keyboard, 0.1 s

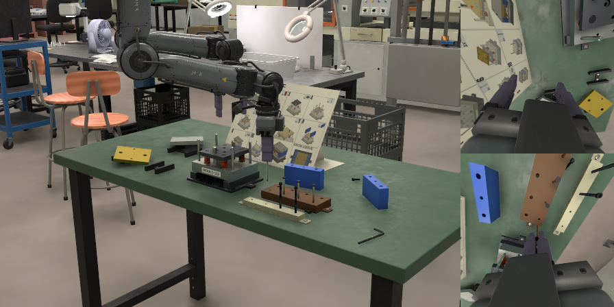R 95 499 1631, 0 100 1, -22 1 -98, 8. L -6 452 1998, 0 100 0, -90 -1 -43, 80. Base. Camera 622, -1 29 96, 100 2 0

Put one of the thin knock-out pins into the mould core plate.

R> a13 r12 w14 x8
